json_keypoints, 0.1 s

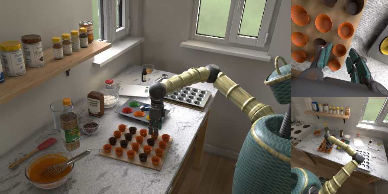R 633 77 71, 0 0 -100, 29 -96 0, 52. Base. Camera 18 1096 913, 49 -73 -48, -82 -57 4
{"arm": {"points": [632.2, 76.9, 190.9, 622.2, 111.6, 70.9, 642.9, 42.2, 71.0]}, "base": [0.0, 0.0, 0.000]}

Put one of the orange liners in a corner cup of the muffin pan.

{"arm": {"points": [632.5, 76.3, 187.8, 622.2, 111.5, 68.0, 643.2, 42.2, 67.7]}, "base": [0.1, 0.0, 0.000]}
